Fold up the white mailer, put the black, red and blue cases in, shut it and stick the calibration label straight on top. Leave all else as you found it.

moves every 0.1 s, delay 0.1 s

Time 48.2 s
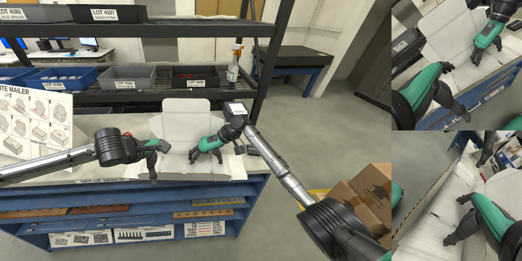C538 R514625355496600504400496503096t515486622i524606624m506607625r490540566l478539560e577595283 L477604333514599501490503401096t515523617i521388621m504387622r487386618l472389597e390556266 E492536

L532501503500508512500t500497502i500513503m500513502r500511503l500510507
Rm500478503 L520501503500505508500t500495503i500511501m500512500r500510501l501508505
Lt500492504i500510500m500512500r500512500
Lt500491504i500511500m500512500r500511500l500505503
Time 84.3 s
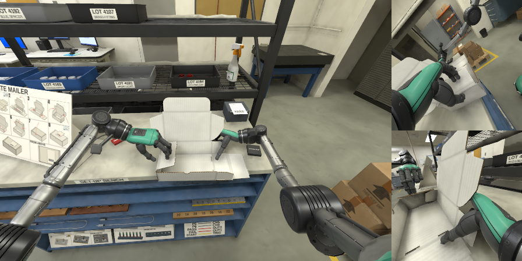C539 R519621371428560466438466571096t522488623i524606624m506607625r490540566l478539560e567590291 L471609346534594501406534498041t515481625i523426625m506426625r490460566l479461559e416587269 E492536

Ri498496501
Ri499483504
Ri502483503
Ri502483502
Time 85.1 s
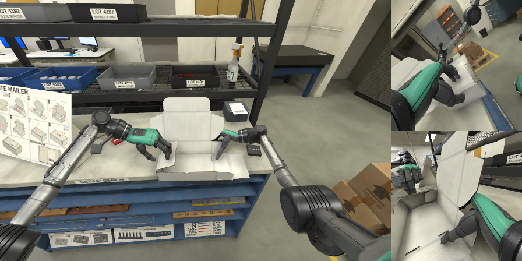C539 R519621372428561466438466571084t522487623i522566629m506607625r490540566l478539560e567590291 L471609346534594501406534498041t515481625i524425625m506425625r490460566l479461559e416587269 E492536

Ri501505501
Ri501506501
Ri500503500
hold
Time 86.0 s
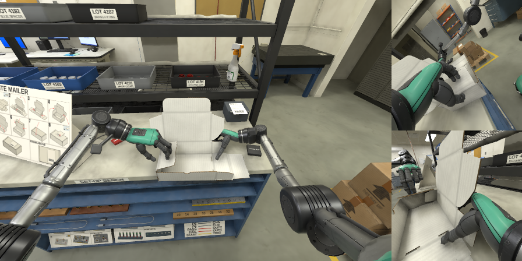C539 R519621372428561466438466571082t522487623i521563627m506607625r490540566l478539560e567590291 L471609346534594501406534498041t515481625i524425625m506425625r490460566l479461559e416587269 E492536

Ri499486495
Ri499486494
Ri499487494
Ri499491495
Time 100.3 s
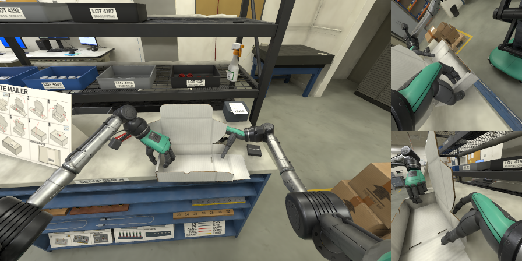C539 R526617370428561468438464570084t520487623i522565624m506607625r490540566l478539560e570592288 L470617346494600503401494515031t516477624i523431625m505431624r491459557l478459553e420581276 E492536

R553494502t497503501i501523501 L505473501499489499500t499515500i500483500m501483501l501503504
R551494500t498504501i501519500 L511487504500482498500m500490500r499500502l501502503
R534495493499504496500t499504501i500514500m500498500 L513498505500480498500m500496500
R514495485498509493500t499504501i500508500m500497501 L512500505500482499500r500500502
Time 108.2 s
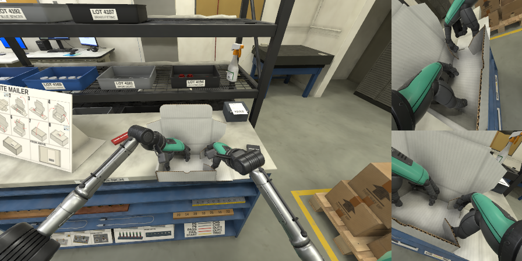C539 R517621352461591516498482598052t515513624i524580625m506580625r490540566l479539560e576610249 L485626353499600502420500440070t515495625i524412625m506409625r490460566l479461559e423591269 E492536

R548499482497501503500 Lt501484499i500507500r500500497l501500497
R542499468497503505500 Lt501486500i499505500m500504500r500500497
R533500457498504506500 Lt500491500i500503500m500499501r500500497l501499498
R528501451498505507500e511487436 Lt500494500i500501500m500497501r500500497l500500498
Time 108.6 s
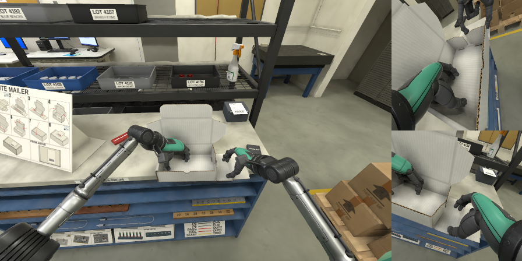C539 R536620341456589514501485599053t515513624i524581625m507581625r490540566l479539560e588606238 L485626352499600501420500440062t515493625i524414625m506418625r490460562l479461556e423591269 E492536

R525502452498505506500e506483437 Lt500496500r500500497l500500498
R520502460498505505500 Lt500497500i500500501m500496500r500499498l500499498
R514501472498503504500 Lt500498500i500499500r500499500l500499500
R507501486 Lt500499500r500499502l500500501
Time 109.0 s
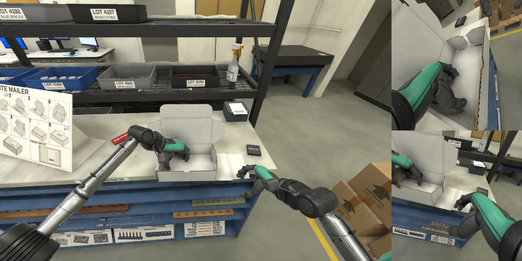C539 R545620324450585516509487599053t515513624i524581625m507581625r490540566l479539560e591600214 L485626353500600501420500440064t515493624i523414626m506415625r490459559l479460553e423591269 E492536

Lm500498500r499500503l500501502
Lt501500500l500501502
R500501502 Lr500500502l500500502
Rt500502500i500498500m500498500 Li500498500r500500502l501500502
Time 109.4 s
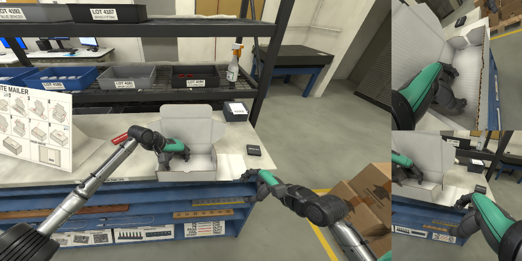C539 R546620321449585515510488599053t515513624i524581625m507581625r490540566l479539560e592597209 L485626353500600501420500440065t515494624i523414625m506414625r490459562l478461556e423591269 E492536

R503508505500502502500t500505500i500495500m500495500
R506517510502504505500i500495500 Lr500501502
R507530510505506508500t500502500i500499500m500499500 Ll500500501
R506540506508508511500t500511498i499495499m500495499r500500499l500500499
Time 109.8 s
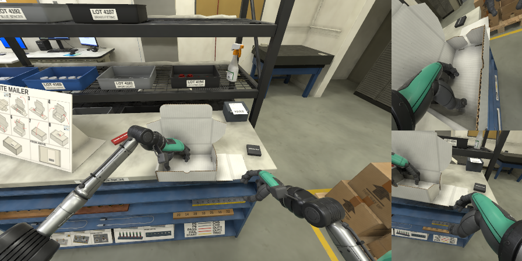C539 R547623323447583517512488598045t515517624i524576625m506577625r490540566l479539560e591598209 L485626353499600501420500440065t515494624i523414625m506413625r490459564l479461557e423591269 E492536

R505542503508509511500t500502500i500499500m500498500r500500501l501500500
R504537503508508509500t500506499i500496499m500496499r500500499l500500499 Lt500500501
R503525510505505506500t500496501i500501501m500501501r500500501l500500501
R501513516503503503500
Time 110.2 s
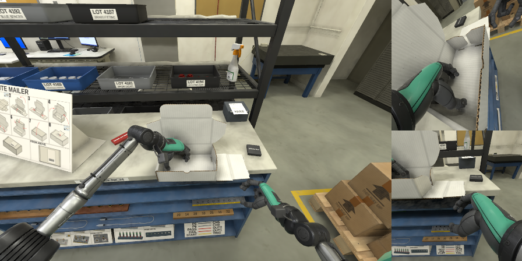C539 R549639325438571533526479594035t515523624i524573625m506573624r490540566l479539559e588597205 L485626353499600501420500440065t515494624i523414625m506413625r490460565l479461558e423591269 E492536

R500502520
R500497519
R501487514
R503474508
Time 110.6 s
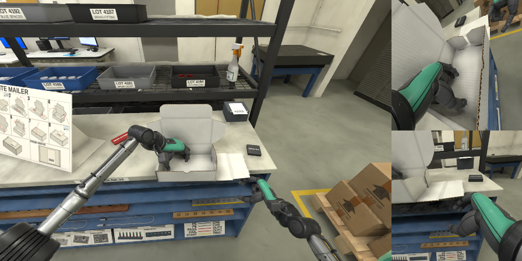C539 R550639332437569535528478594040t515519624i523575626m506575626r490540567l478539560e588600210 L485626353499600501420500440065t515494625i523415625m506413625r490460565l479461558e423591269 E492536

R501464503i501500499
R498460502
R496464503499495498500
R497470505499489495500
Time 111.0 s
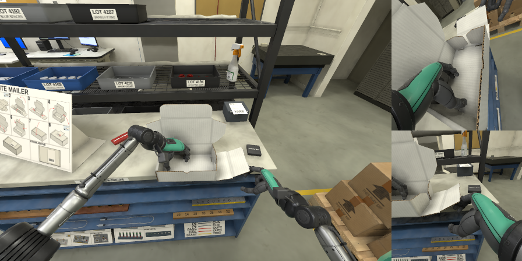C539 R550627333437570535528478594040t515519624i524574625m506575626r490540567l478539560e585601210 L485626353499600501420500440065t515494625i523415625m506413625r490460565l479461558e423591269 E492536

R498478507498484492500i500501500
R499482508498482492500
R498486508498481492500
R498486508498481492500i500501501
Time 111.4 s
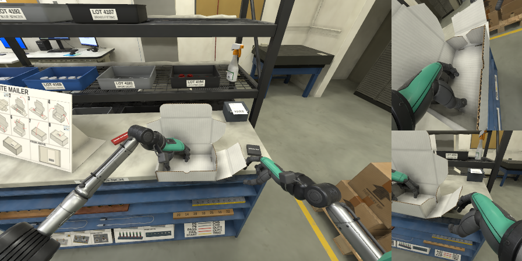C539 R549617334439577519504479598040t515519624i524574625m506575626r490540567l478539560e598597219 L485626353499600501420500440065t515494625i523415625m506413625r490460565l479461558e423591269 E492536

R497487508498481491500
R497487508499481491500e521485535
R496489509500481491500
R495489509501482492500
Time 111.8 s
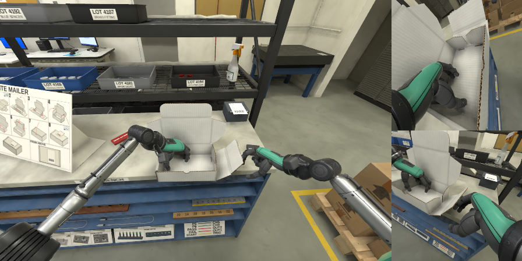C539 R548612336446584503476481595041t515519624i524575626m506575626r490540567l478539560e610590233 L485626353499600501420500440065t515494625i523415625m506413625r490460565l479461558e423591269 E492536

R494490509501482492500
R494491508501482492500
R494491508501481492500
R494491508501481492500
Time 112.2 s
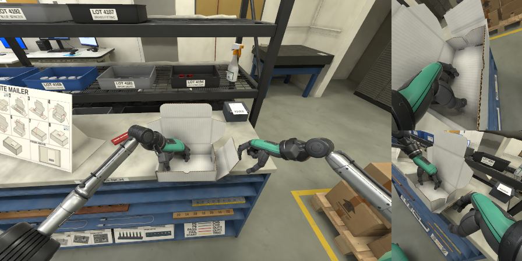C539 R546608338457590492450484585041t515519624i524575626m506575626r490540567l478539560e614585246 L485626353499600501420500440065t515494625i523415625m506413625r490460565l479461558e423591269 E492536

R493490509502481492500
R493491508502482492500i501501499
R492492507505482496500
R491495507507482500500
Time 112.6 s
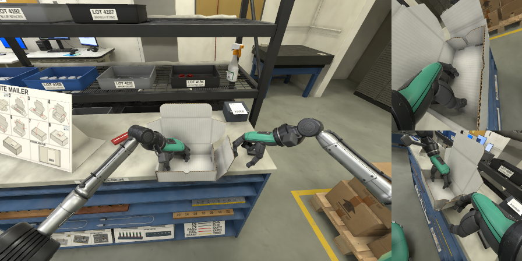C539 R545605340469594486431488571040t515519624i524574625m506575626r490540567l478539560e614582259 L485626353499600501420500440065t515494625i523415625m506413625r490460565l479461558e423591269 E492536

R491496507509483503500
R491497506510483503500
R490497506511483504500
R490497506511483504500i500501501
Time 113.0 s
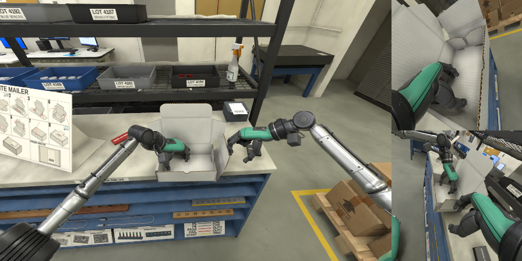C539 R542603342471595490416480551041t515519624i524575625m506575626r490540567l478539560e610583264 L485626353499600501420500440065t515494625i523415625m506413625r490460565l479461558e423591269 E492536

R490497507510483504500
R490498506510483504500
R487499506509483506500
R484500505509484507500i499499500
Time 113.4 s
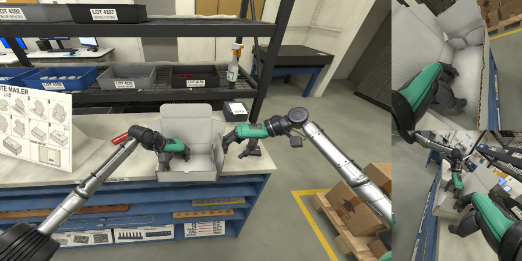C539 R537601345467594498408468522041t515519624i524576626m506574626r490540567l478539560e606586269 L485626353499600501420500440065t515494625i523415625m506413625r490460565l479461558e423591269 E492536

R480500505508485509500
R478502504507486509500i500499500
R474506503504490506500m500502500
R472511502502495502500
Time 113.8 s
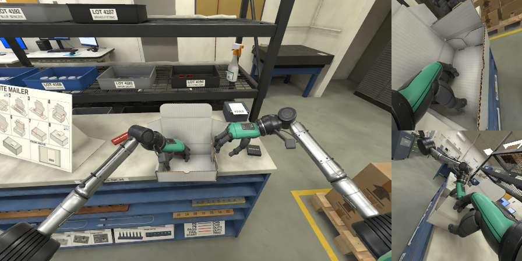C539 R529601346456590500410456499040t515519624i524575626m506574625r490540567l478539560e599589274 L485626353499600501420500440065t515494625i523415625m506413625r490460565l479461558e423591269 E492536

R474516501501499494500
R479521501500500487500
R485521501500500482500i500502500
R490520501500500480500
